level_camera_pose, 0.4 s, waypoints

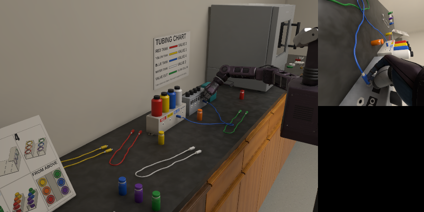R 285 594 1706, -41 85 32, -50 9 -86, 0, tips 10 39 101, 14 44 103, 5 37 53, -9 36 47, -18 35 43. Base. Camera 653, 0 35 94, 100 -1 0
R571649676459585532450509414000t500500500i500500500m500500500r500500500l500500500 B500500500

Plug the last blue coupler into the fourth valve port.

R571649677460586532450509414016t503478504i499517502m500499510r501498509l501498507
